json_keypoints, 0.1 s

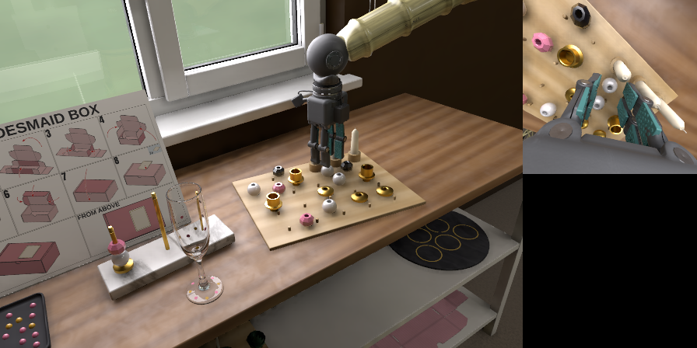R 668 -295 829, 0 0 -100, -9 -100 0, 40. Camera 207 423 1286, 59 -62 -51, -75 -65 -8
{"arm": {"points": [668.6, -294.9, 949.0, 670.9, -265.0, 829.0, 665.4, -324.8, 829.0]}}

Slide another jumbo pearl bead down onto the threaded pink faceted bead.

{"arm": {"points": [668.8, -295.4, 938.6, 670.6, -265.4, 818.6, 666.2, -325.3, 818.6]}}
